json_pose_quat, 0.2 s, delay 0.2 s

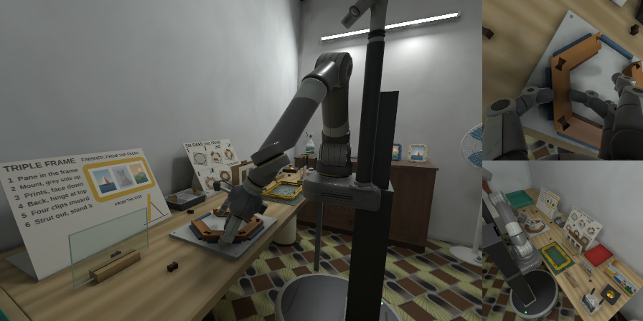R 298 530 31, 51 2 -86, 37 -91 20, 26, tips 0 -27 158, 30 97 175, 0 22 160, -30 97 175. Base. Camera -61 1073 361, 48 -86 -16, -87 -49 0
{"arm": {"position": [0.298, 0.530, 0.031], "rotation": [0.048, 0.941, 0.212, 0.259], "gripper": 0.026, "thumb": [0.000, -0.027, 0.158], "index": [0.030, 0.097, 0.175], "middle": [0.000, 0.022, 0.160], "ring": [-0.030, 0.097, 0.175]}, "base": [0.000, 0.000, 0.000]}

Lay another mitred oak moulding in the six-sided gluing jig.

{"arm": {"position": [0.299, 0.530, 0.029], "rotation": [0.049, 0.941, 0.212, 0.259], "gripper": 0.034, "thumb": [0.000, -0.032, 0.157], "index": [0.030, 0.099, 0.175], "middle": [0.000, 0.026, 0.160], "ring": [-0.030, 0.100, 0.173]}}
